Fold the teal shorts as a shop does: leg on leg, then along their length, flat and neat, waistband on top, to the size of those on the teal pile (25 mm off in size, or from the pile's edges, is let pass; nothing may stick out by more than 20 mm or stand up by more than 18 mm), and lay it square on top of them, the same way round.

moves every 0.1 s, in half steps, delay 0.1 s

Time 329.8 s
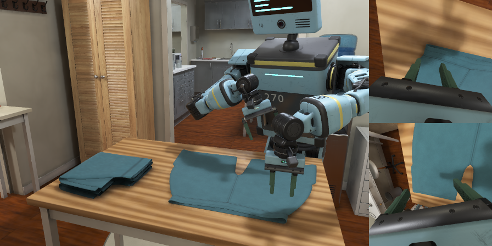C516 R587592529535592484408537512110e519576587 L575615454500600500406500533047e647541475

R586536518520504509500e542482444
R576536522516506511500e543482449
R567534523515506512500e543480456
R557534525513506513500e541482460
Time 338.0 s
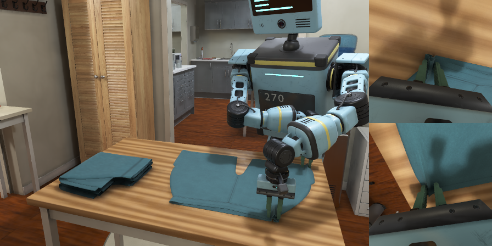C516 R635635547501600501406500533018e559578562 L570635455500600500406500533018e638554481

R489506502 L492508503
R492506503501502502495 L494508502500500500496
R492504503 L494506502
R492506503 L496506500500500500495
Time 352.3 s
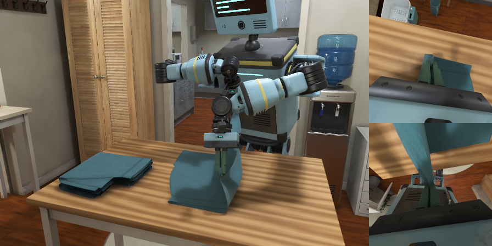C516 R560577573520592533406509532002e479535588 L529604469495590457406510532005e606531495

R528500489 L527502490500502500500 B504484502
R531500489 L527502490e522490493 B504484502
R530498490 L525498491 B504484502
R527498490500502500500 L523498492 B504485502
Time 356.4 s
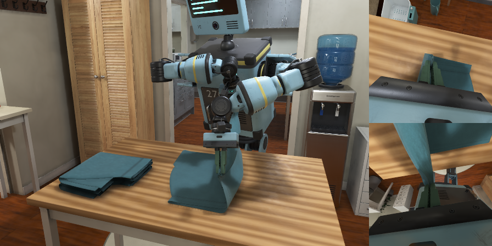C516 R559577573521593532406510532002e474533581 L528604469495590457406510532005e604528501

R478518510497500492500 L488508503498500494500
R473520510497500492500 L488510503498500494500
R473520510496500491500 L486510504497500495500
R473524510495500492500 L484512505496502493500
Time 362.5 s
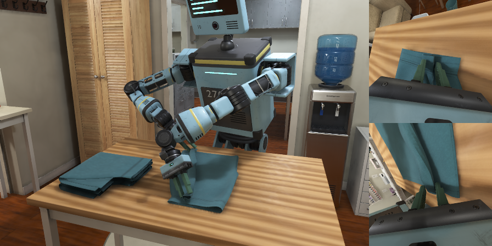C516 R513630589569568476435573522024e430568661 L501630480534573441423557527024e550555528

R492494503 L495494508
R483488506500500500503 L490486514
R475482509 L486480519499500498503
R470480510 L484476522
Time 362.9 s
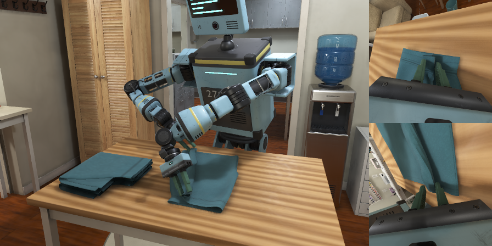C516 R511628590569568476435573522027e429567663 L500628481534573441423557527024e550554528

R469478511 L483474525
R467478512 L483472525
R467478512 L483474525
R470480512501500497503 L484476522500500500503
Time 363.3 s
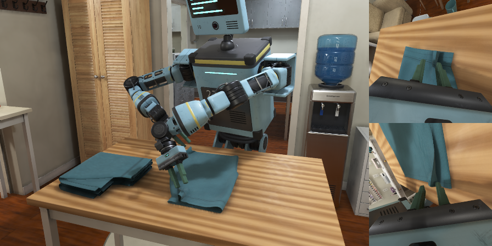C516 R504624592569569476435573522027e428562669 L496623486534573440423558527027e547551530

R475482509 L486480519
R480486506500500500500 L488484515
R488492503 L492492510
R497498502
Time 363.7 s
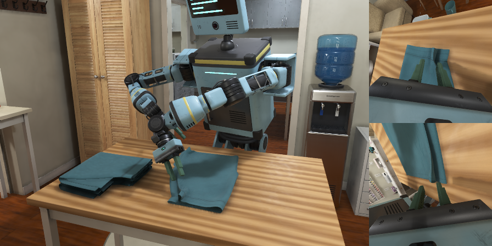C516 R498620594569568476436573522030e428558674 L493618491534573440423558527030e546548532

L502500499
hold
hold
hold
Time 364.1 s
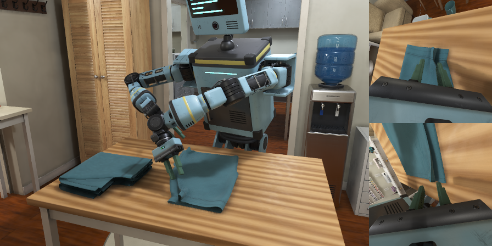C516 R498619594569568476436573522030e428558675 L493618491534573440423558527030e545548532

R508496497503500508497 L504496495506500506497
R516492495505500516500 L509492492511498510500
R521490491507500519495 L513490487513498513497
R522492490510500522493 L515494486514498515493
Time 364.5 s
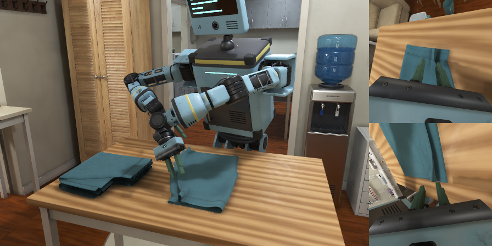C516 R500618594564574478431568524024e428558672 L494617490531577444420553529024e548546529

R525492491510500527500e492496436 L517492482517496515500
R527492490510500530496 L517494482518496517496
R528498489510500530500 L519500481519496519500
R530504488512500530495 L520506480520496520496
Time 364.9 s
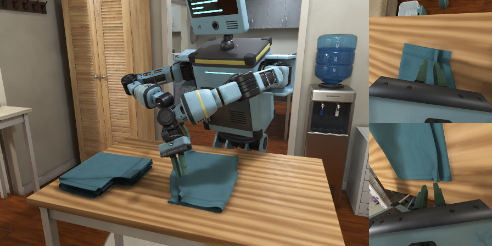C516 R506617592547586484418550528016e426558659 L498615486522587455414539533016e557541520

R530510488512500530500 L519510481520496520500
R531516489511500531500 L519516481519496519497
R530520490511500531500 L519522481519496519500
R528524489510500530496 L519526481519498519500
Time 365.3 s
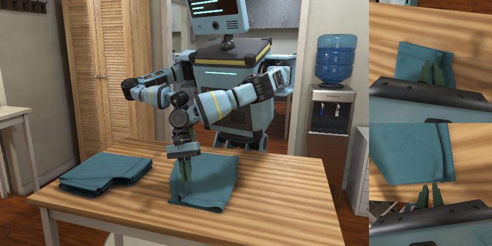C516 R512619589526596491409527531011e430561636 L502618482510595469408520534008e568541512

R527526490508500528500 L518528484518498517500
R525526491508500523495 L516528485514498515492
R520524494509500521500 L513526487513498513500
R517522496506500517500 L510524489511498510500
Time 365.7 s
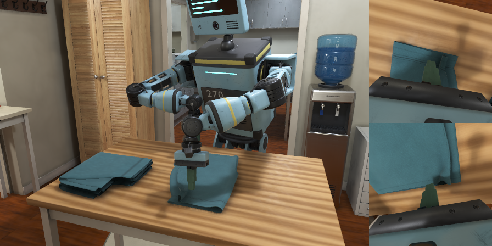C516 R518625587506600498406507533000e440565616 L505624478498598482406505534000e577545508

R511522498504500509500e524506470 L506524494506498506500
R502524499 L502524499
R498524501 L500526500
R498522501 L500526500
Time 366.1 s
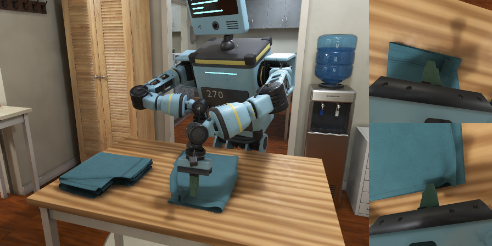C516 R520630587500600500406500533000e446567609 L506629477495599486406500533000e580549507

R500514500 L500516500
hold
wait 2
R500502500
L500504500
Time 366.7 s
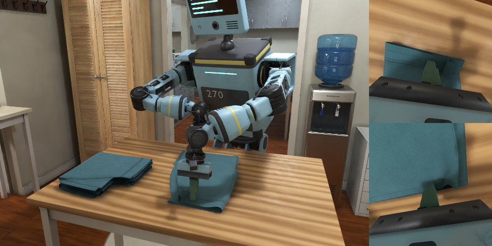C516 R520633587500600500406500533000e446569610 L506632477495599485406500533000e579551508

R500504500
R500504500 L499504498
R500504500 L499504498
R500504500 L500506500
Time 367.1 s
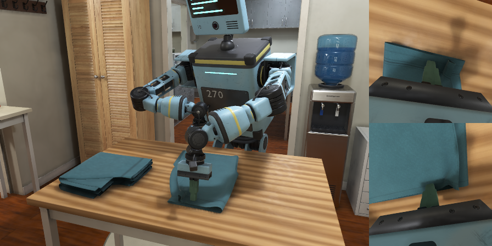C516 R520633587500600500406500533000e446569610 L506633476495599485406500533000e579552508

L500506500
R500504500 L500504500
L500504500
R499504498 L499506498
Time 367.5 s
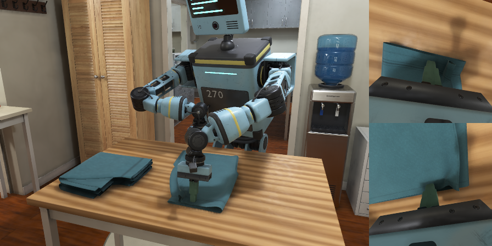C516 R520634587500600500406500533000e446569610 L506634477495599486406500533000e578552508

hold
hold
R500502500
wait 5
R500504500 L500504500
hold
hold
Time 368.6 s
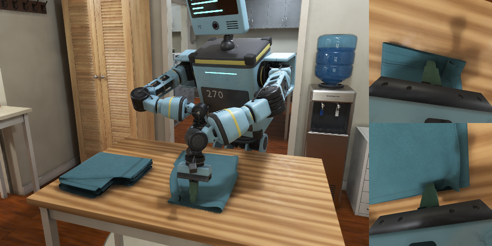C516 R520635587500600500406500533000e446570610 L506634476495599485406500533000e578553508

R497502499500500500510 L499504498500500500510
R494502502500500500509 L496504500500500500509
R491504504500500500513 L492504503500500500508
R489504505 L492504503
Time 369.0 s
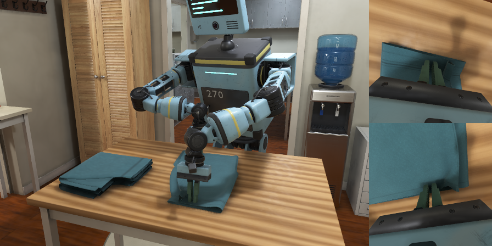C516 R519634587500600500406500533008e446570611 L506634476495599485406500533008e577553509

R489502502500500500511 L491504504500500500512
R489504502 L491504504
R491504504500500500508 L491504504501500502507
R489502505 L491504504
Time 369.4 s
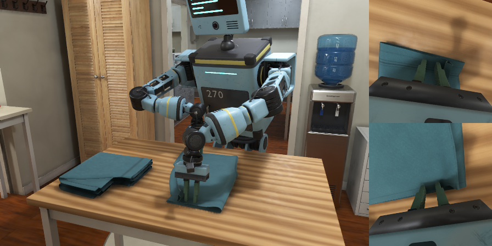C516 R517634588500600500406500533031e444569612 L504634477495599485406500534028e576553509

R489502505501500502509 L492504503500500500508
R489504505 L491504504
R491504504500500500509 L491504504500500500507
R489502505 L491504504
